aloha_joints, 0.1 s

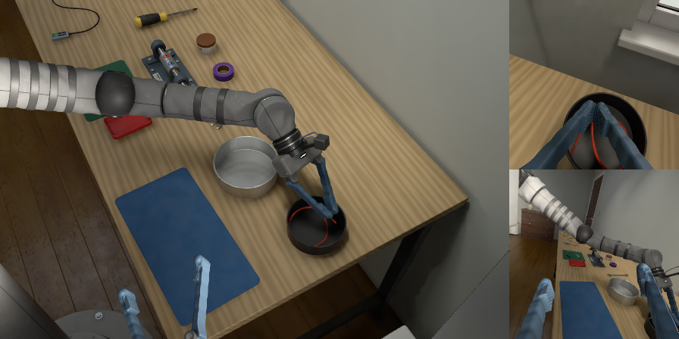R joints 2 35 12 119 -89 98 -110, 389 -183 261, 6 100 -7, 91 -3 41, 124. L joints 58 9 -48 50 -120 64 -64, 749 -31 71, 33 -69 -65, -90 -44 1, 0. Camera 439 -537 1006, 16 57 -81, 96 -28 0
[1.013, 0.156, -0.840, 0.867, -2.090, 1.119, -1.125, 0.00, 0.034, 0.608, 0.213, 2.084, -1.560, 1.713, -1.927, 1.00]

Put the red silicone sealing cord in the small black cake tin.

[1.010, 0.111, -0.858, 0.771, -2.091, 1.084, -1.154, 0.01, 0.034, 0.608, 0.213, 2.083, -1.559, 1.713, -1.927, 1.00]
